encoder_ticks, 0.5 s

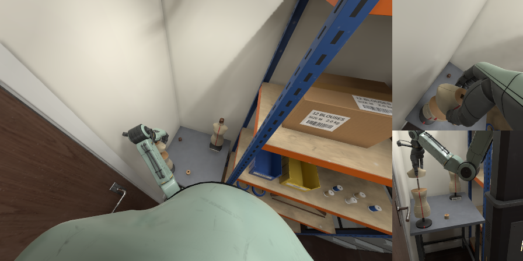R joints -57 16 114 -24 -108 45, 407 402 394, -14 5 -99, 99 3 -13, 57, tips 19 18 149, 28 94 150, 5 94 150, -17 89 145. Torso joints 833. Base. Head 21 52. Camera 100 27 1085, 57 22 -79, 36 -93 0
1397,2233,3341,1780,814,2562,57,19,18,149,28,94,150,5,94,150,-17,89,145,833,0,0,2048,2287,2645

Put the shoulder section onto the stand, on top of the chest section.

1396,2223,3331,1783,832,2571,42,20,55,140,27,72,146,6,82,148,-16,85,144,833,0,0,2048,2287,2645
